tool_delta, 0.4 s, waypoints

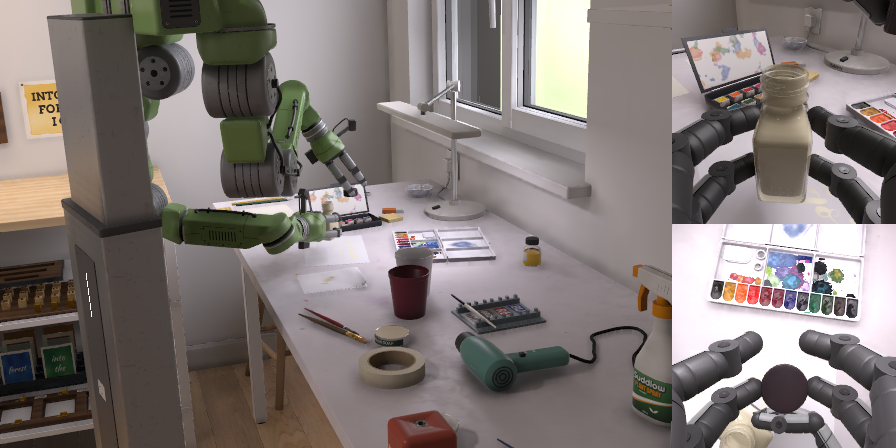R 22 477 2013, 54 84 8, 17 -2 -99, 23, tips 19 -21 145, 18 18 145, -18 22 146, -18 -23 146. L -52 573 2033, 41 18 89, 91 0 -42, 27, tips 19 21 145, 18 -22 146, -18 -23 146, -18 22 146. Base. Camera 649, -1 27 96, 100 5 0

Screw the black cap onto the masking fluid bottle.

R498466499504498497477t500525488i500467482m500457475r500543475 L500500500500500500486t499468484i501546472m501547471r501454472 B500500500
